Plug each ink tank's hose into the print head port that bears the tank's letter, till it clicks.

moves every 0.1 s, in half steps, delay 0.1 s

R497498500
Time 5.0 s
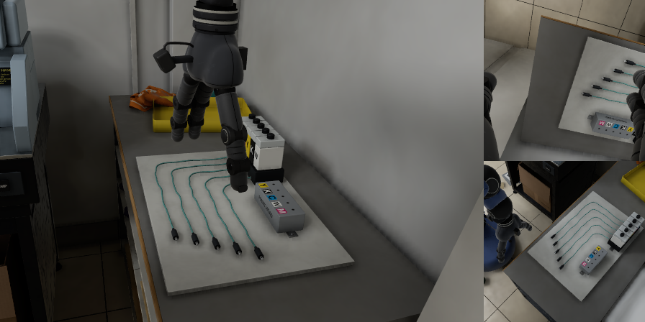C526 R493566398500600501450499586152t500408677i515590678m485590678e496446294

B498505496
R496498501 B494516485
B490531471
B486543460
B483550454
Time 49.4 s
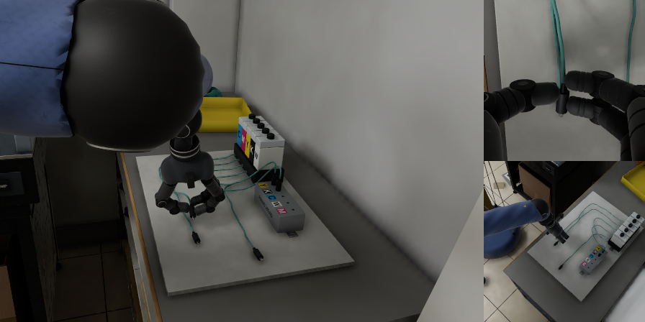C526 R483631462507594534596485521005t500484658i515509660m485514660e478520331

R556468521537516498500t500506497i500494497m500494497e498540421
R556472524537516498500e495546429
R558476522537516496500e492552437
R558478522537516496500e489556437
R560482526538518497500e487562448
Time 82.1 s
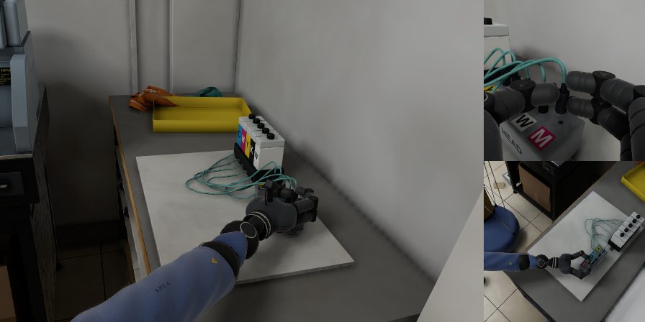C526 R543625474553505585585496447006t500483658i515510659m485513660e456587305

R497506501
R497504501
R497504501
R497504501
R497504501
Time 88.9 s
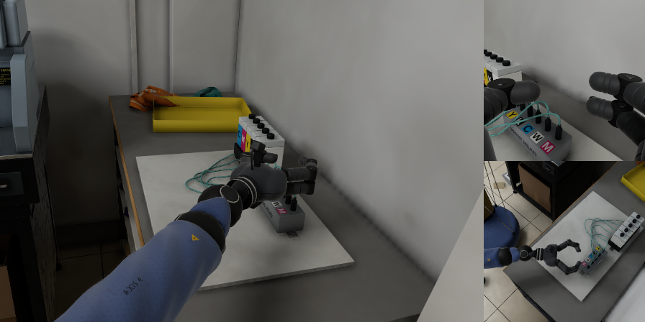C526 R533597459553504585585498447050t500463660i515535662m485535662e457577282

hold
hold
hold
hold
hold
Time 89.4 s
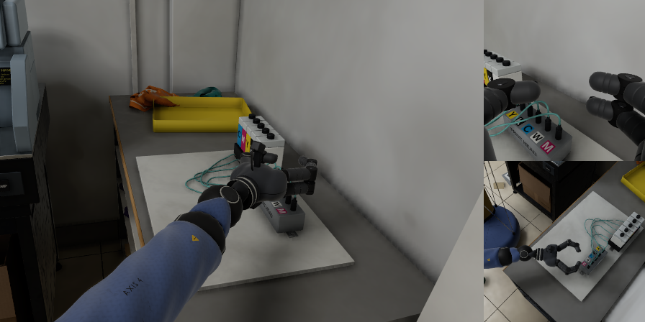C526 R533597459553504585585498447050t500463660i515535662m485535662e457577282

hold
hold
hold
hold
hold
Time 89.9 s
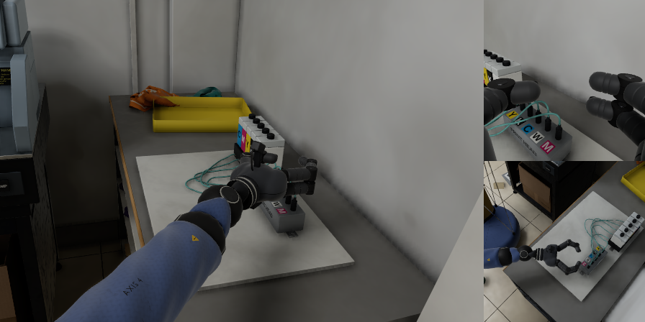C526 R533597459553504585585498447050t500463660i515535662m485535662e457577282

done
